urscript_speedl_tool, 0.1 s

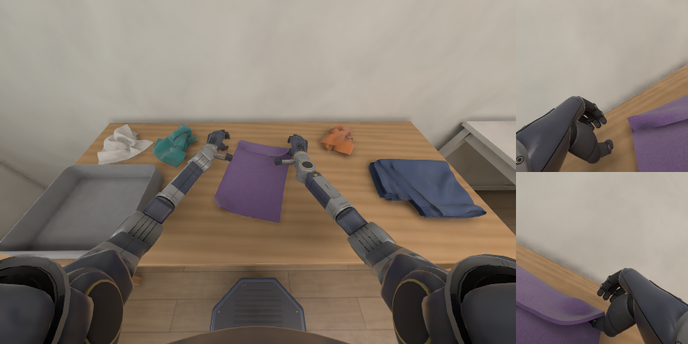R 157 588 624, -10 74 66, 11 -65 75, 33, tips 16 21 124, 21 69 125, 4 69 125, -13 70 122, -27 71 109. L -154 581 644, 22 77 60, -6 63 -78, 30, tips 15 -24 124, 21 -69 125, 4 -69 125, -13 -70 122, -28 -72 109. Base. Head 0 52. Camera 1424, 0 79 62, 100 0 0

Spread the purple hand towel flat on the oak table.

speedl(in_tool([0.012, 0.039, -0.051, 0.43, -0.02, 0.03]), a=5) # right
rq_move(113) # right
set_thumb([0.001, -0.010, -0.001]) # right
set_index([0.000, 0.000, 0.000]) # right
set_middle([0.000, 0.000, 0.000]) # right
set_ring([0.000, 0.000, 0.000]) # right
set_little([0.000, 0.000, 0.000]) # right
speedl(in_tool([0.011, -0.029, -0.045, -0.37, 0.03, 0.06]), a=5) # left
rq_move(135) # left
set_thumb([0.000, 0.000, 0.000]) # left
set_index([0.000, 0.000, 0.000]) # left
set_middle([0.000, 0.000, 0.000]) # left
set_ring([0.000, 0.000, 0.000]) # left
set_little([0.000, 0.000, 0.000]) # left
set_base([0.000, 0.000, 0.00])
set_head([0.00, 0.00])
